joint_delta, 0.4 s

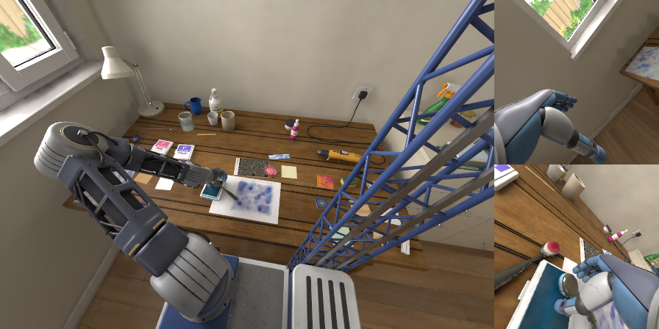R joints 23 62 -50 132 157 20 -86, 298 -541 40, 0 0 -100, -45 -89 0, 52, tips 12 7 105, 18 71 106, 3 72 105, -10 73 102. L joints -7 7 31 106 -38 43 59, 623 -99 396, 0 0 -100, -100 0 0, 81, tips 13 10 103, 18 -89 104, 3 -89 105, -11 -90 102. Torso joints 529. Camera 75 -76 766, 11 -63 -77, -99 -17 0

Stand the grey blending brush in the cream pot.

R500503500499498502504492t500504500i500496500m500495500r500495500
